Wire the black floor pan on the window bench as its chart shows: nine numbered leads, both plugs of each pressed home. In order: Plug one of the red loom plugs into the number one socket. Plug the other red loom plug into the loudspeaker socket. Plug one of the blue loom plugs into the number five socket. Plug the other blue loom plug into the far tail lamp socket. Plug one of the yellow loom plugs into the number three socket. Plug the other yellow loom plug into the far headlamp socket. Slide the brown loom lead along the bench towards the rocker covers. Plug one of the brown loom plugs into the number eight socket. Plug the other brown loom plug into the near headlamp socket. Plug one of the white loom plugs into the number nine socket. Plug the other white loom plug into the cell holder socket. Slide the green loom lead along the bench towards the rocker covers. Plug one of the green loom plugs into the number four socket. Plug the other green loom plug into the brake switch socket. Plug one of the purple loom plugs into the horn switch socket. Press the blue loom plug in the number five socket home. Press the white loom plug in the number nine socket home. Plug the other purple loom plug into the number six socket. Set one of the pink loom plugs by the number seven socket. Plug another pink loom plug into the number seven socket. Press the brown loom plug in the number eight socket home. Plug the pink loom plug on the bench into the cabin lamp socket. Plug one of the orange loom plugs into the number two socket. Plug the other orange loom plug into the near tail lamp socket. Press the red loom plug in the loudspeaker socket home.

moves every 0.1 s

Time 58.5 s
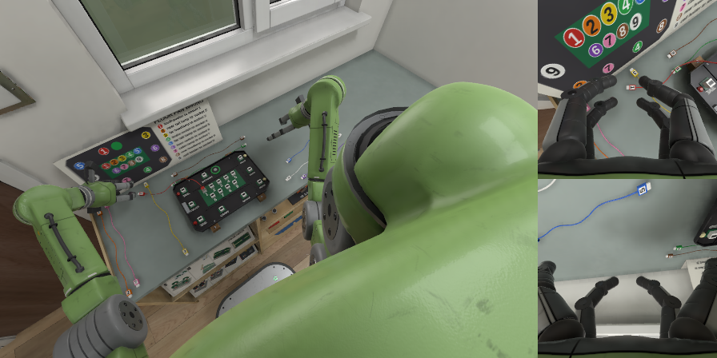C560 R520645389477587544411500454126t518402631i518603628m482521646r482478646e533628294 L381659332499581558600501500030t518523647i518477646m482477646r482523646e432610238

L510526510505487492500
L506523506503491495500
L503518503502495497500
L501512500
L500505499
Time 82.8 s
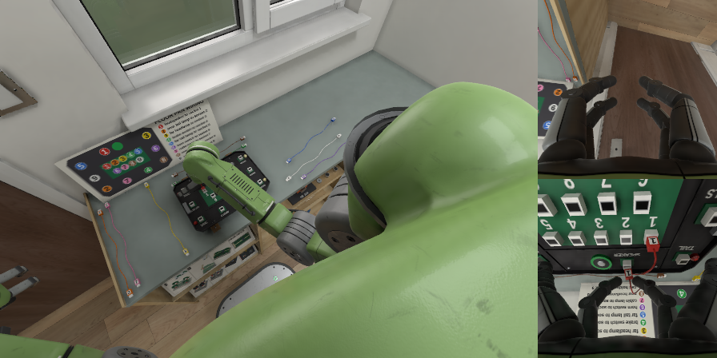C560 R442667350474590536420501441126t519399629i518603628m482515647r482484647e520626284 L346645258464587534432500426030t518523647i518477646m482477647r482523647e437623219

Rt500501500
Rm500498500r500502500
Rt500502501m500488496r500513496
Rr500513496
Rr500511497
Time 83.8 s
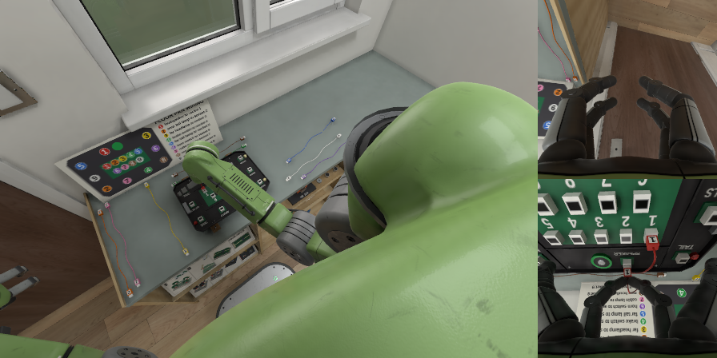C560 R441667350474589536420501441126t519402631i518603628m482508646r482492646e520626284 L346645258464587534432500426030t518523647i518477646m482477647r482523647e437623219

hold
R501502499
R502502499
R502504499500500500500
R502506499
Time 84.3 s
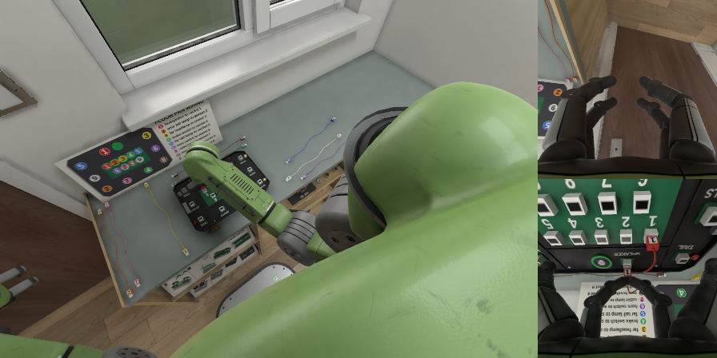C560 R442667350474589537420501441126t519402631i518603628m482508646r482492646e520626284 L346645258464587534432500426030t518523647i518477646m482477647r482523647e437623220

R502509499
R502511499
R502512499
R502513499m500490495r500510495
Rm500486493r500514493
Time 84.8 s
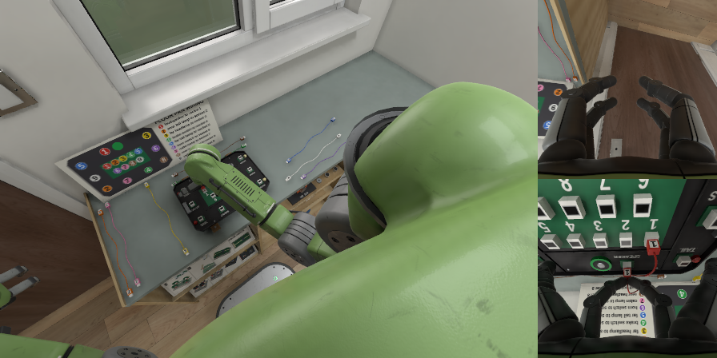C560 R441668351473589538419501441126t519402631i518603628m482508645r482492645e520627284 L346645258464587534432500426030t518523647i518477646m482477647r482523647e437623220

R502510499m500484492r500516492
Rm500484492r500516492
hold
hold
R502507500
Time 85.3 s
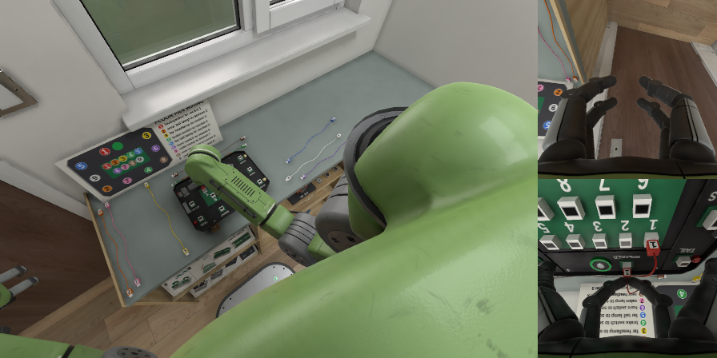C560 R441668351473589538419500441126t519402631i518603628m482508645r482491645e520627284 L346645258464587534432500426030t518523647i518477646m482477647r482523647e437623220

R502504500
R501501500
R501498500
hold
Rm500493497r500509497
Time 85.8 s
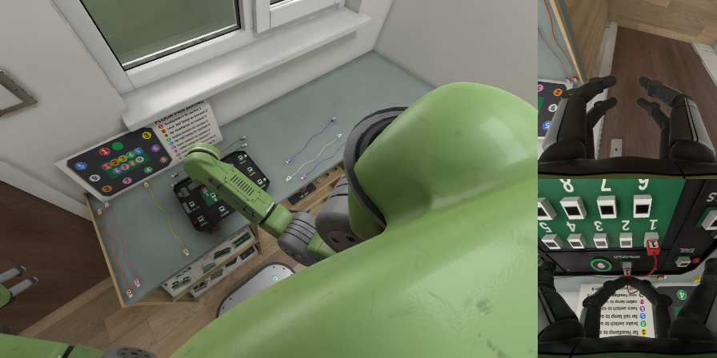C560 R442668350474589536420501441126t519402631i518603628m482508645r482492645e520626283 L346645258464587534432500427030t518523647i518477646m482477647r482523647e437623219

Rm500489495r500513495
Rm500486493r500514494
Rm500502498r500498498
R500499500m500508499r500492499
Rm500508499
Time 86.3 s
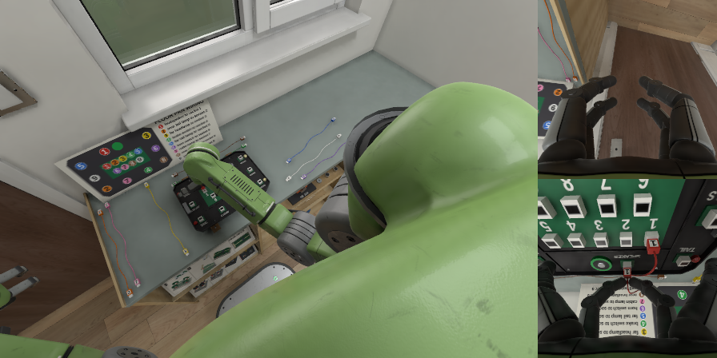C560 R442668350474589536419501441126t519402631i518603628m482511644r482489644e520626284 L346645258464587534432500426030t518523647i518477646m482477647r482523647e437623219

Rm500509500r500491500
Rm500510502r500490502
Rm500507502r500493502
Rm500504502r500496502
hold
Rm500500501
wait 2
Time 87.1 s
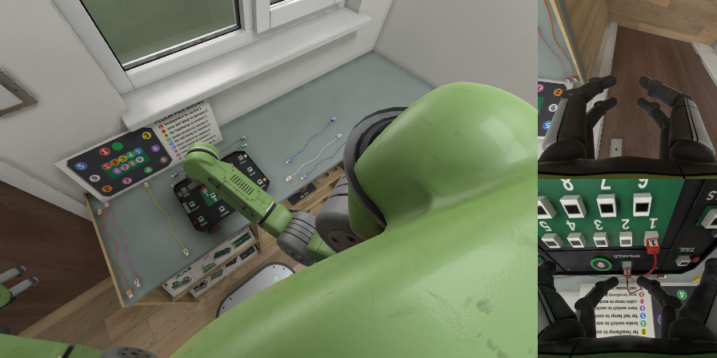C560 R442668350474589536420501441126t519402631i518603628m482522646r482478646e520626284 L346645258464587534432500426030t518523647i518477646m482477647r482523647e437623219

R501492499
R501481499
R501462500
R501447500
R501447500e489485508
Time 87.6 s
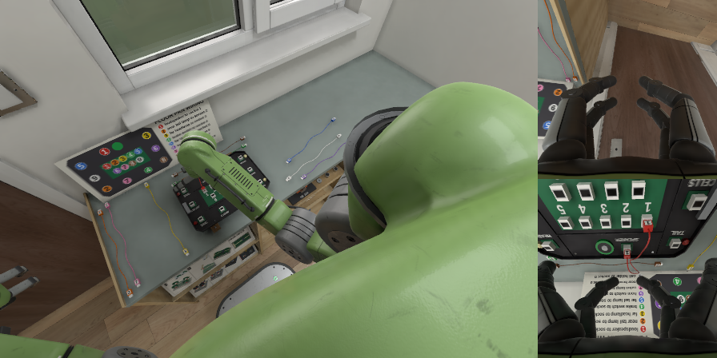C560 R442654350474589536420501441126t519402631i518603628m482522647r482478646e518622285 L346645258464587534432500426030t518523647i518477646m482477647r482523647e437623219

R501459500e489489508
R501477500
R501490500
hold
hold
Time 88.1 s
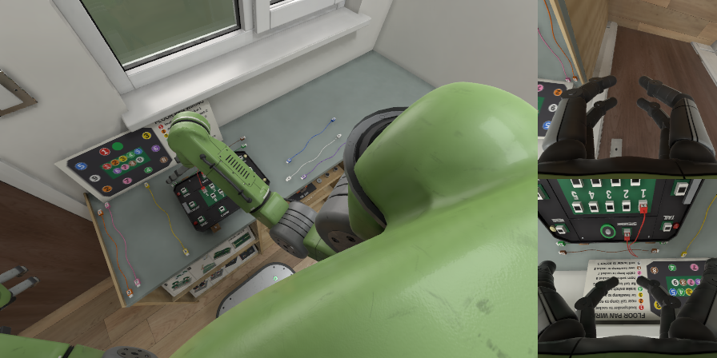C560 R442643350474589536420501441126t519402631i518603628m482522647r482478646e516619287 L346645258464587534432500426030t518523647i518477646m482477647r482523647e437623219

B500499500
B500493500
B500481500
B500467500
B500454500
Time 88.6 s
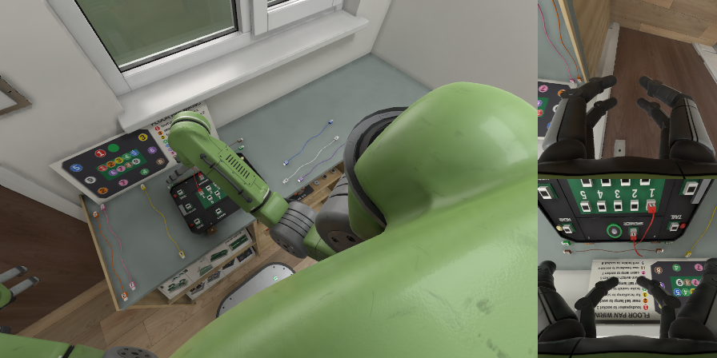C560 R443643351475589537420501441126t519402631i518603628m482522647r482478646e518619288 L348646259464587534432501427030t518523647i518477646m482477647r482523647e440623221

B500445500
B500438500
B501435500
B501435500
B500439500
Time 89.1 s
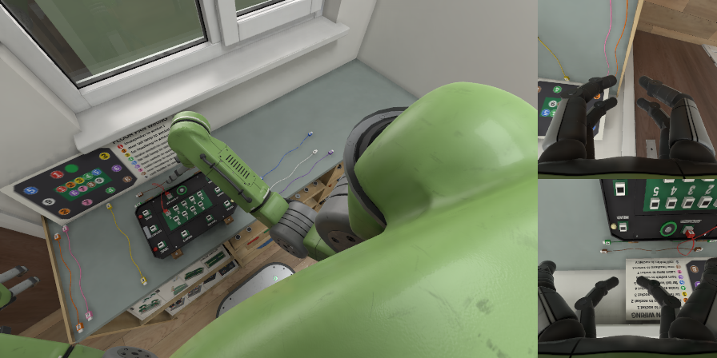C560 R442643350474589536419501441126t519402631i518603628m482522647r482478646e515619287 L346645258464587534432500427030t518523647i518477646m482477647r482523647e437623219

L500500499 B500446500
B500456500
B500468500
B500481500
hold
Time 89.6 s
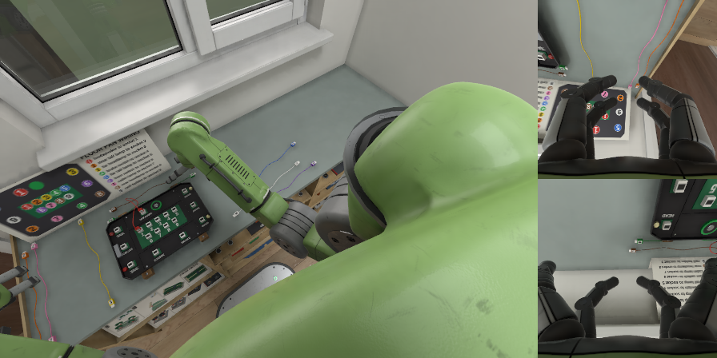C561 R441643349474589536420500441126t519402631i518603628m482522647r482478646e514619286 L346645257463587534432500426030t518523647i518477646m482477647r482523647e436623218

hold
hold
hold
hold
hold
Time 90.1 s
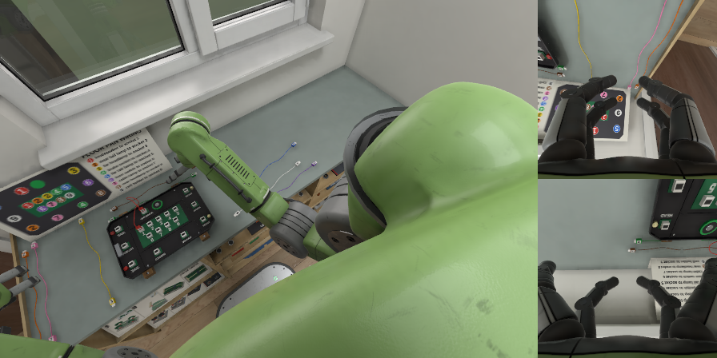C560 R442643350474589536420501441126t519402631i518603628m482522647r482478646e516619287 L347645258464587534432500427030t518523647i518477646m482477647r482523647e438623220

hold
hold
hold
Rt500506505m500495500r500505500
Rt499500500
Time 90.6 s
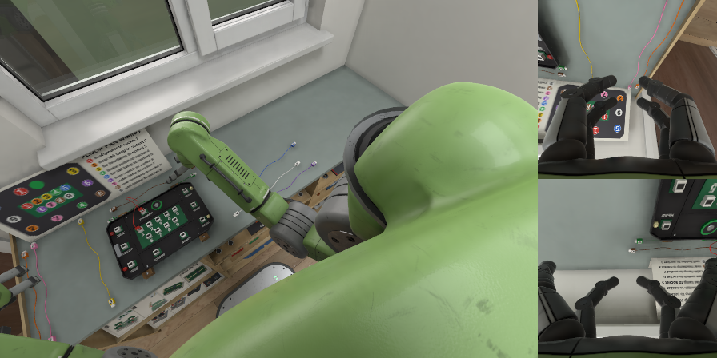C560 R442643350474590536420501441126t519403632i518603628m482521647r482479646e516619287 L347645258464587534432500426030t518523647i518477646m482477647r482523647e438623219

Rt500499499
hold
hold
hold
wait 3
R501500501498502500500
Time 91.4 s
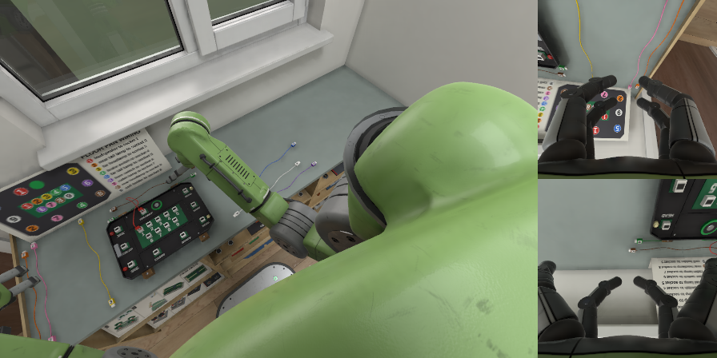C560 R442643350474590536420501441126t519402631i518603628m482517647r482483646e516619287 L347645258464587534432500426030t518523647i518477646m482477647r482523647e437623219

R502501503495504500500
R502503507490507501500
R502505509485509501500
R503506511482512502500
R505507512479514502500
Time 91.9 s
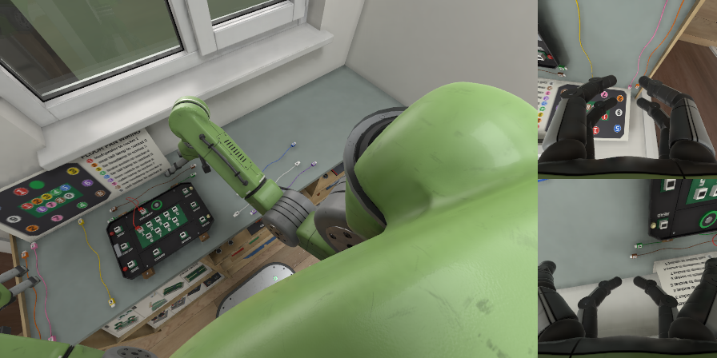C560 R443646353477595521412489453126t519402631i518603628m482517647r482483646e511614293 L347645258464587534432500426030t518523647i518477646m482477647r482523647e437623219

R506507511478515502500
R508506509478515501500
R510505507478515501500
R511503505478515502500
R513500503478515502500
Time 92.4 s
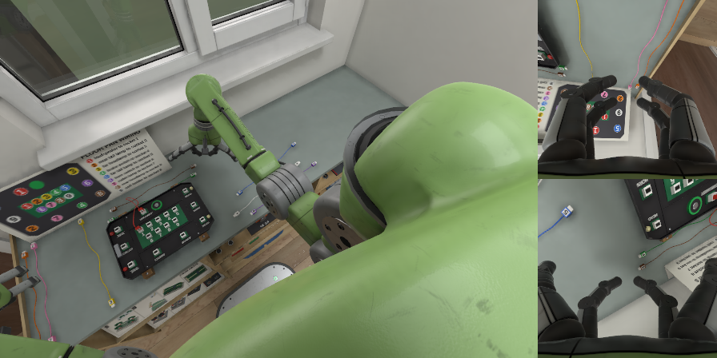C560 R446649357476596489404475486126t519402631i518603628m482517647r482483646e509605305 L347645258464587534432500427030t518523647i518477646m482477647r482523647e438623219

R515499501478515502500
R517498499478515502500
R519498497478515501500
R521499495478515501500e510493512
R522501493478514502500e512501510
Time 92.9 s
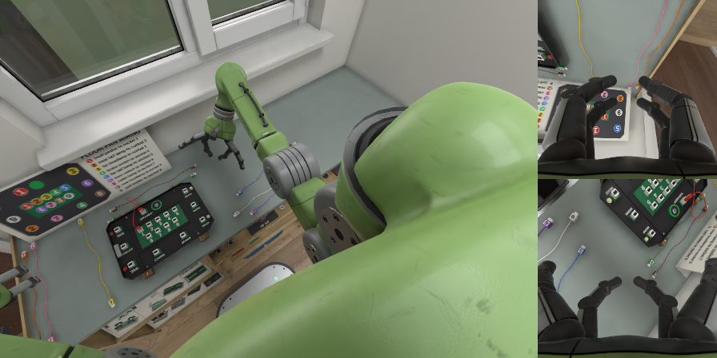C560 R455648355467585460406474523126t519402631i518603628m482517647r482483646e512598312 L347645258464587534432500427030t518523647i518477646m482477647r482523647e437623219

R524505490478514502500e514507506
R526509488478515501500e516509503
R528516486477515501500e517512500
R529522484478514502500e517514498
R528529484480513502500e516517496
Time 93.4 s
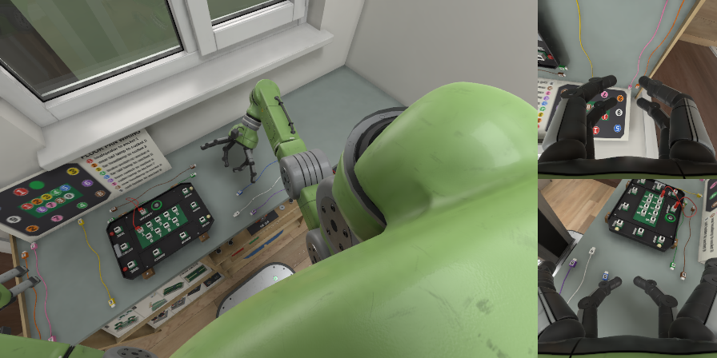C560 R467654349451564441417487555126t519402631i518603628m482517647r482483646e521603312 L347645258464587534432500427030t518523647i518477646m482477647r482523647e437623219

R525532485482512501500e514520497 Le499500500
R520531487486508501500e510519499 Le500499500
R513526491491505500500
R507519495496503500500
R503512498
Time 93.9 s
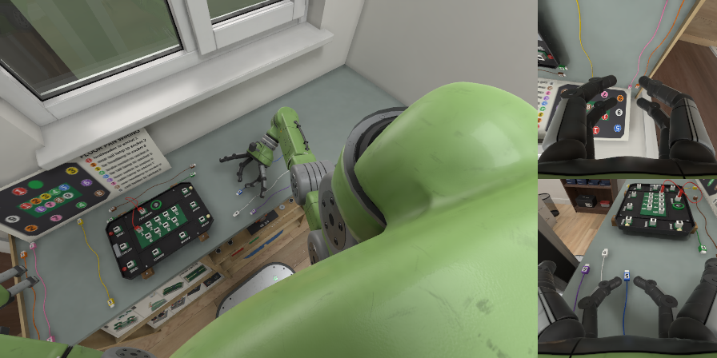C560 R476667343441550436426500567126t519402631i518603628m482517647r482483646e525611311 L346644258464587534432500427030t518523647i518477646m482477647r482523647e437622219

R501505500
R500501500
hold
hold
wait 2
R499502497
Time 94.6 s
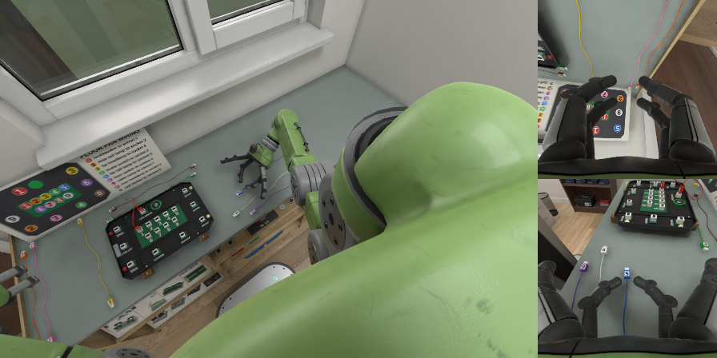C560 R476669344441550436426500568126t519402631i518603628m482517647r482483646e526612312 L347645258464587534432500426030t518523647i518477646m482477647r482523647e437622219

R496504494
R493507491
R492509489
R494510491500500499500
R496509494
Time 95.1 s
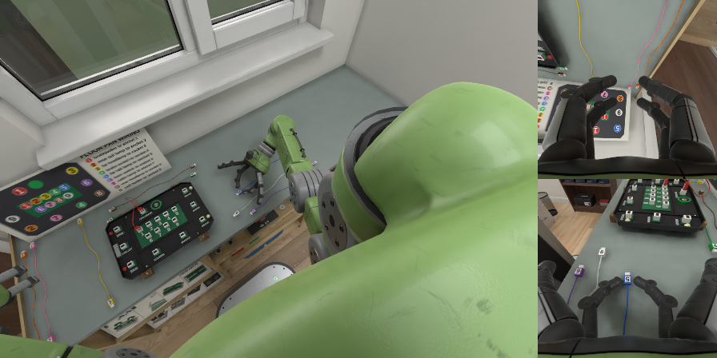C560 R473673340442551436426500567126t519402631i518603628m482517647r482483646e525615309 L347645258464587534432500426030t518523647i518477646m482477647r482523647e437622219

R498506497
R500504498
hold
hold
Rm500501500r500509500
Rm500487497r500514496
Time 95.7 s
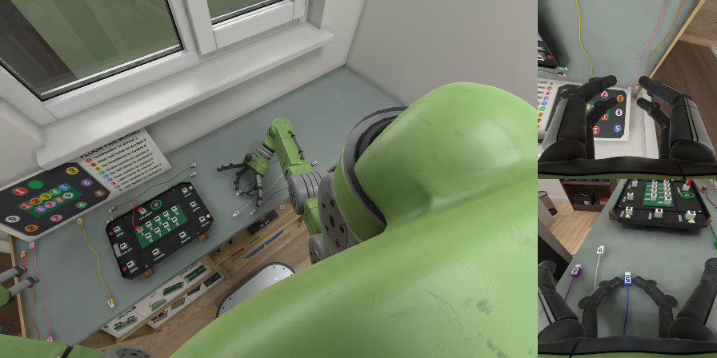C560 R472675339442551436426500568126t519402631i518603628m482517647r482484646e525616308 L347645258464587534432500426030t518523647i518477646m482477647r482523647e437622219

Rm500485495r500514495
Rr500511495
Rr500516492
hold
hold
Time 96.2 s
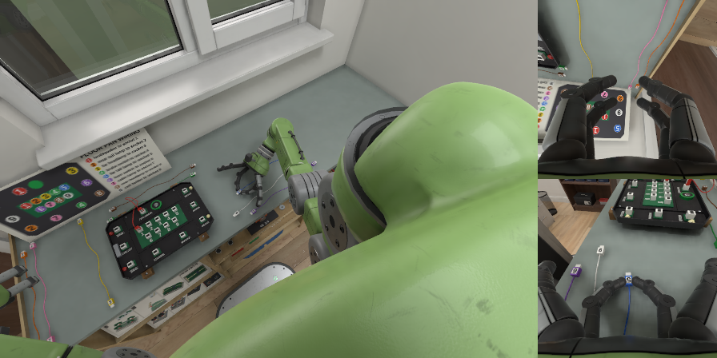C560 R472675339442551436426500568126t519402631i518603628m482514646r482491645e525616308 L347645258464587534432500426030t518523647i518477646m482477647r482523647e437622219

hold
hold
Rm500487495
hold
R500500499
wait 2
R500496499
R499492499
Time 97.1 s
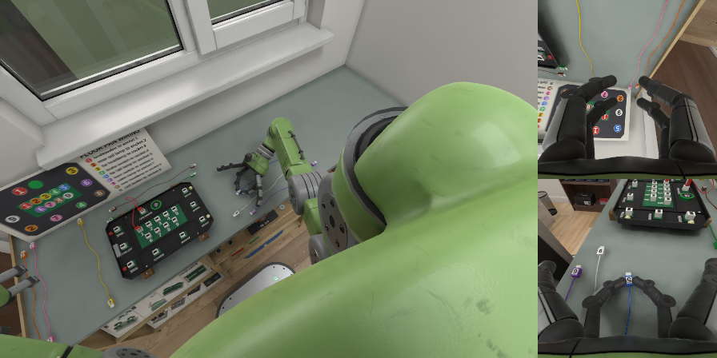C560 R472674339442551436426500568126t519402631i518603628m482514646r482491645e525616308 L346645258464587534432500426030t518523647i518477646m482477647r482523647e437622219

R496483500502499500500
R492475500505497500500
R484465502510494500500
R475460502514490500500
R468459502518487499500
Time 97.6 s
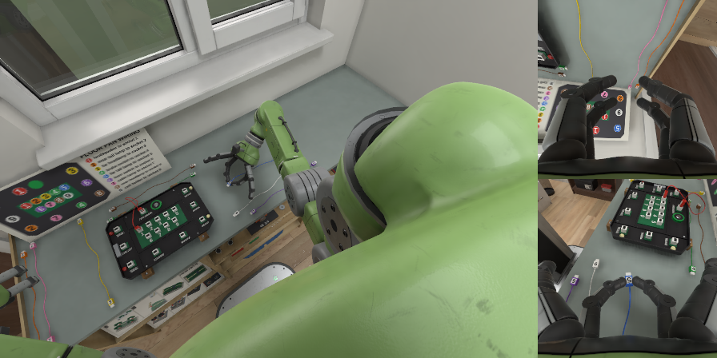C560 R464659340449561440420490559126t519402631i518603628m482514646r482491645e522609306 L346645258464587534432500426030t518523647i518477646m482477647r482523647e437622219

R464463502521485499500
R464470500522485499500
R465478498523485499500
R467487495523485499500
R469493493523484499500
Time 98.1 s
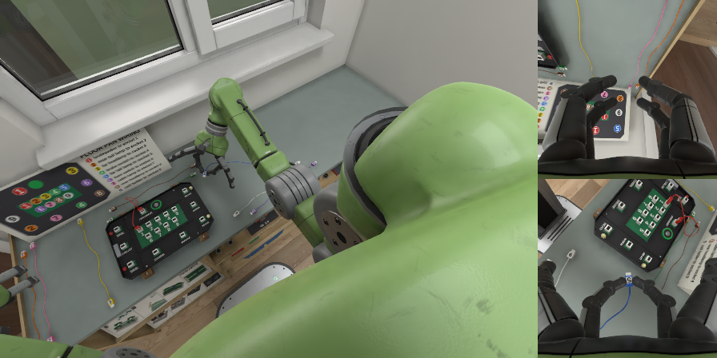C560 R446648340465584458407475527126t519402631i518603628m482514646r482491645e513606304 L347645258464587534432500426030t518523647i518477646m482477647r482523647e438622219

R472498490523484499500
R474500488524485499500
R476501486524485499500
R478502484524485499500
R480503482523484499500
